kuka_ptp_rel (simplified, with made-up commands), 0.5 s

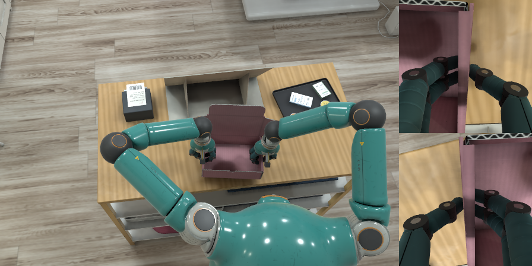R joints 141 31 -122 110 119 -41 -8, 393 8 889, 1 5 -100, -1 100 5, 4, tips 0 -9 144, 12 12 146, -12 12 146. L joints 109 82 -97 127 95 -68 -24, 391 232 889, -1 -4 -100, 0 100 -4, 4, tips 0 10 145, 12 -11 146, -12 -11 146. Torso joints 440. Base. Camera -206 232 2203, 47 1 -88, 5 -100 1

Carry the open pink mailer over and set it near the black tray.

R: PTP_REL {A1 -0.04, A2 -0.02, A3 0.02, A4 -0.08, A5 0.03, A6 -0.04, A7 -0.05}
R: GRIP(0.0)
L: PTP_REL {A1 -0.02, A2 -0.01, A3 0.00, A4 -0.06, A5 0.02, A6 0.01, A7 -0.07}
L: GRIP(0.0)
SET_base({forward 11.9, left -18.9, turn_left 1.43})
